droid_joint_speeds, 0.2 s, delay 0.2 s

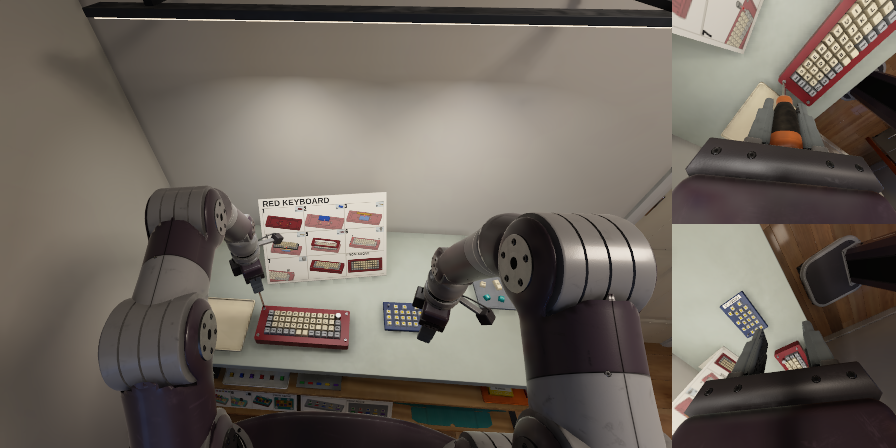R joints -1 -2 50 103 0 30 -70, 357 -182 1111, -1 0 -100, -94 33 1, 50. L joints 9 37 31 79 0 33 110, 491 260 1039, 0 0 -100, -87 -49 0, 30. Torso joints 891. Base. Head 4 45. Camera 24 5 1769, 70 4 -71, 6 -100 0

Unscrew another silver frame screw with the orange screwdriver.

[0.00, 0.00, 0.00, 0.00, 0.00, 0.00, 0.00, 0.46, 0.00, 0.01, 0.00, -0.01, 0.01, 0.00, -2.19, 1.00, 0.000, 0.000, 0.000, 0.00, 0.00, 0.00]
